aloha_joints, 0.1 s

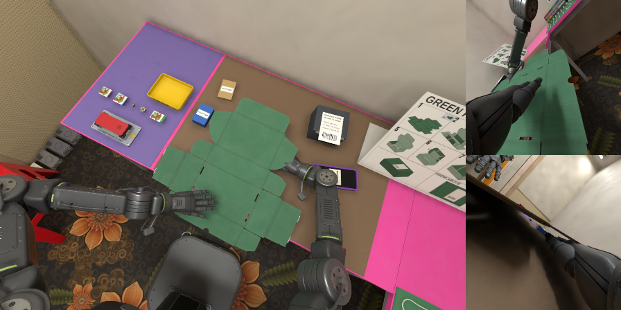R joints 57 21 -64 33 136 -61 -100, 631 -108 776, 13 48 -87, 23 84 50, 25, tips 46 87 62, 23 120 82, 4 129 86, -15 122 82, -34 103 71. L joints 49 63 -85 133 39 -38 14, 364 102 803, 15 -6 -99, -41 90 -12, 25, tips 47 -87 62, 23 -120 81, 4 -129 86, -15 -121 83, -33 -103 71. Torso joints 681. Base. Camera 353 -37 1556, 30 10 -95, 39 -92 2
[0.862, 1.091, -1.484, 2.316, 0.673, -0.663, 0.246, 0.30, 0.047, -0.087, 0.062, 0.023, -0.120, 0.081, 0.004, -0.129, 0.086, -0.015, -0.121, 0.083, -0.033, -0.103, 0.071, 0.990, 0.368, -1.110, 0.576, 2.368, -1.056, -1.737, 0.31, 0.046, 0.087, 0.062, 0.023, 0.120, 0.082, 0.004, 0.129, 0.086, -0.015, 0.122, 0.082, -0.034, 0.103, 0.071, 0.681, 0.000, 0.000, 0.000]

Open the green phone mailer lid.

[0.857, 0.962, -1.432, 2.246, 0.602, -0.732, 0.372, 0.30, 0.047, -0.088, 0.062, 0.023, -0.120, 0.082, 0.004, -0.128, 0.086, -0.015, -0.120, 0.083, -0.034, -0.103, 0.071, 0.989, 0.369, -1.110, 0.579, 2.367, -1.055, -1.736, 0.31, 0.047, 0.087, 0.063, 0.023, 0.120, 0.082, 0.004, 0.129, 0.086, -0.015, 0.122, 0.082, -0.033, 0.103, 0.072, 0.681, 0.000, 0.000, 0.000]
